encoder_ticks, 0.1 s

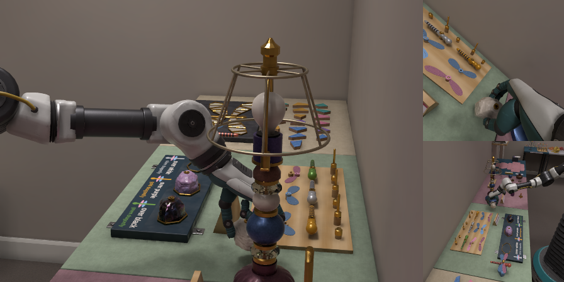R joints 23 32 57 12 -50 28, 505 -568 61, 0 0 -100, 79 -62 0, 42, tips 15 18 124, 24 72 125, 6 77 125, -10 41 57, -21 41 52. Torso joints 418. Base. Camera -78 -1316 526, 53 79 -30, 83 -56 0
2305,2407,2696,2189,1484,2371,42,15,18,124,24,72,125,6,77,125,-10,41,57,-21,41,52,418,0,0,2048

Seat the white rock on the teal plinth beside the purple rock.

2276,2424,2805,2195,1402,2401,27,18,53,113,22,53,120,6,59,120,-10,41,57,-21,41,52,418,0,0,2048
